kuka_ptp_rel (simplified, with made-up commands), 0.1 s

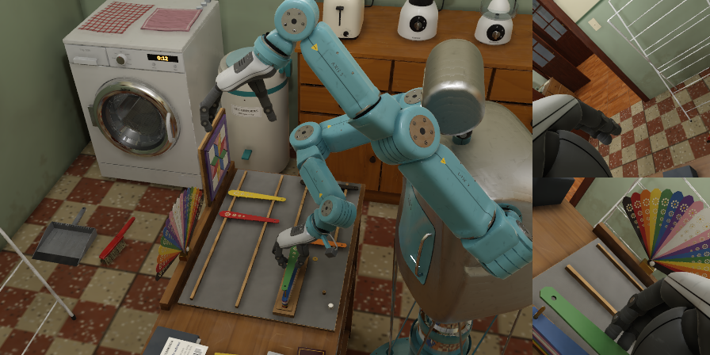R joints 73 19 -91 118 30 -111 110, 428 -65 100, 3 -5 -100, 94 -34 4, 18, tips 15 30 125, 24 63 125, 6 63 125. L joints 142 -14 -48 11 52 -105 22, 534 51 636, 0 0 -100, -100 0 0, 96, tips 15 12 123, 21 -106 124, 4 -106 125. Torso joints 313. Base. Camera 574 944 1225, -7 -77 -63, -99 12 -4

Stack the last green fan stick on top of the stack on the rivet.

R: PTP_REL {A1 -0.41, A2 -0.10, A3 -0.34, A4 -0.40, A5 -0.52, A6 0.37, A7 0.08}
R: GRIP(3.5)
